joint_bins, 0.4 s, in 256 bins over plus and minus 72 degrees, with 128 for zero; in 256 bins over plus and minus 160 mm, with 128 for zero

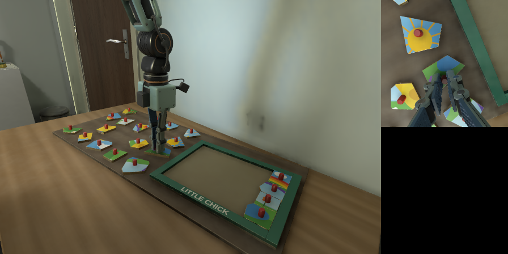R joints -7 48 -5 108 9 24 0, 493 27 763, 0 0 -100, -7 -100 0, 11. Torso joints 358. Base. Camera 168 -403 1061, 67 62 -41, 69 -72 4

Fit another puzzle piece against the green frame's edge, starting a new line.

128 127 128 128 128 129 128 0 128 128 128 128
